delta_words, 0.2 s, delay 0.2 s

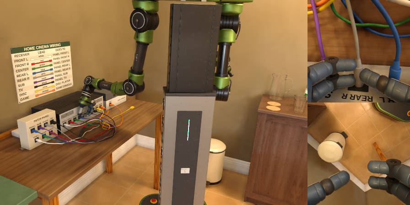R 485 486 1761, -10 99 12, -85 -3 -52, 23, tips 0 -20 129, 12 20 131, -12 19 130. L -436 680 1618, -1 99 15, -54 12 -83, 3, tips 0 10 126, 12 -11 131, -12 -10 130. Base. Camera 726, 1 33 94, 100 -3 0

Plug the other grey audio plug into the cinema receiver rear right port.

R left 2 away 1 tipaway 0 close 1t500500500i500500500m500500500 L left 1 up 1 away 1 tipaway 0 close 3t500485489i500515491m500514491 B500500500
